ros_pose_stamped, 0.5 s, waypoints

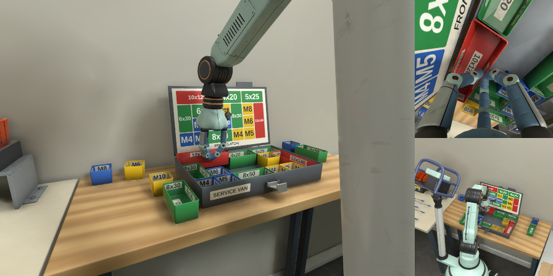R 415 96 69, 7 2 -100, -100 1 -7, 0, tips 0 -9 146, 5 4 145, -5 4 146. Base. Camera -134 351 268, 89 -40 -23, -41 -91 0
pose: {position: {x: 0.4146, y: 0.0955, z: 0.0693}, orientation: {x: -0.704, y: 0.709, z: -0.018, w: 0.035}}
gripper: {position: 0.0000}
thumb: {thumb_x: 0.0000, thumb_y: -0.0091, thumb_z: 0.1462}
index: {index_x: 0.0052, index_y: 0.0042, index_z: 0.1455}
middle: {middle_x: -0.0053, middle_y: 0.0042, middle_z: 0.1455}
base: {forward: 0.0000, left: 0.0000, turn_left: 0.000}

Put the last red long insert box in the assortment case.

pose: {position: {x: 0.4155, y: 0.0947, z: 0.0485}, orientation: {x: -0.704, y: 0.709, z: -0.019, w: 0.038}}
gripper: {position: 0.0201}
thumb: {thumb_x: 0.0000, thumb_y: 0.0124, thumb_z: 0.1328}
index: {index_x: -0.0176, index_y: -0.0105, index_z: 0.1260}
middle: {middle_x: 0.0186, middle_y: -0.0113, middle_z: 0.1255}
base: {forward: -0.0001, left: 0.0001, turn_left: 0.000}
